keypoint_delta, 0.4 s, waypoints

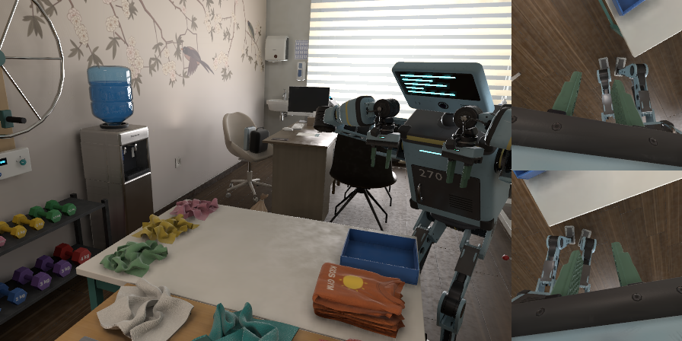R 471 361 1330, 0 100 -1, -89 0 45, 40. L 655 361 1132, -1 100 0, -39 0 92, 41. Base. Camera 1420, 0 28 96, 100 -2 0

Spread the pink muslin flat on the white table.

R500500500 L500500500500500499500500499 B505443587
